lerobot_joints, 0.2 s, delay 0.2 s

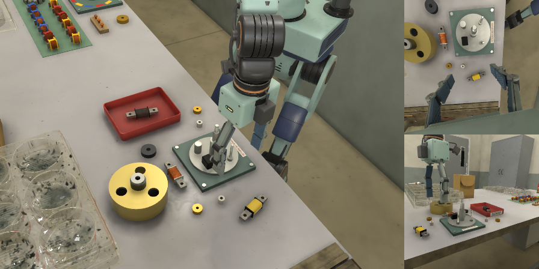R joints 3 46 38 81 -30 64 -37, 565 202 133, -1 -1 -100, -98 22 1, 98. Torso joints 319. Base. Camera 1084 451 755, -59 -39 -71, -59 80 5
{"j1.pos": 2.7, "j2.pos": 46.0, "j3.pos": 37.9, "j4.pos": 81.0, "j5.pos": -29.6, "j6.pos": 64.0, "j7.pos": -37.3, "grip.pos": 71, "t1.pos": 319.2, "forward.pos": 0.0, "left.pos": 0.0, "turn_left.pos": 0.0}

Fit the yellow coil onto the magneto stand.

{"j1.pos": -4.6, "j2.pos": 54.5, "j3.pos": 35.7, "j4.pos": 75.6, "j5.pos": -33.6, "j6.pos": 60.6, "j7.pos": -37.5, "grip.pos": 71, "t1.pos": 319.3, "forward.pos": 0.0, "left.pos": -0.1, "turn_left.pos": 0.0}
